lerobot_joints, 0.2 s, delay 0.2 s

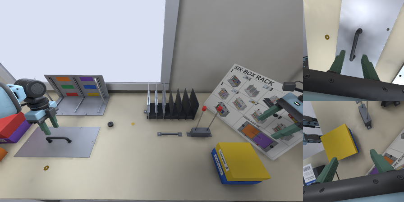R joints 51 73 -21 97 103 -100 -59, 412 -435 214, -5 44 -90, 97 -19 -14, 80. L joints 101 59 -99 75 94 -90 104, 474 471 100, -26 1 -97, 97 -2 -26, 40. Torso joints 469. Base. Head 0 44. Camera 155 0 591, 72 0 -70, 0 -100 0
{"right_j1.pos": 51.0, "right_j2.pos": 72.7, "right_j3.pos": -20.9, "right_j4.pos": 97.1, "right_j5.pos": 103.2, "right_j6.pos": -99.6, "right_j7.pos": -58.6, "right_grip.pos": 73, "left_j1.pos": 101.5, "left_j2.pos": 59.2, "left_j3.pos": -98.6, "left_j4.pos": 75.2, "left_j5.pos": 93.8, "left_j6.pos": -89.7, "left_j7.pos": 104.5, "left_grip.pos": 37, "t1.pos": 468.6, "forward.pos": 0.0, "left.pos": 0.0, "turn_left.pos": 0.0, "pan.pos": -0.1, "tilt.pos": 44.0}

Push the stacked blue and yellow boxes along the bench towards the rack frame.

{"right_j1.pos": 39.4, "right_j2.pos": 70.4, "right_j3.pos": -7.0, "right_j4.pos": 97.4, "right_j5.pos": 100.0, "right_j6.pos": -102.1, "right_j7.pos": -59.3, "right_grip.pos": 73, "left_j1.pos": 101.2, "left_j2.pos": 59.0, "left_j3.pos": -98.7, "left_j4.pos": 75.0, "left_j5.pos": 93.8, "left_j6.pos": -89.5, "left_j7.pos": 104.4, "left_grip.pos": 37, "t1.pos": 469.6, "forward.pos": 0.0, "left.pos": 0.0, "turn_left.pos": 0.0, "pan.pos": -0.2, "tilt.pos": 44.0}
